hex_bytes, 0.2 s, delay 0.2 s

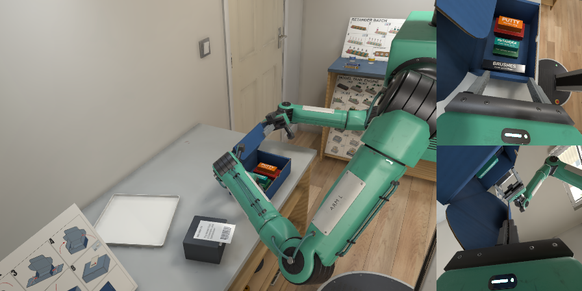R 132 656 1157, -54 1 -84, 74 -46 -48, 2. L 54 751 952, 33 79 51, 84 0 -55, 85. Base. Camera 1649, -4 52 86, 100 7 0

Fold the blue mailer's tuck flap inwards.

7E689A7F87FE7FEB83FFF80080080080080080039E800800800
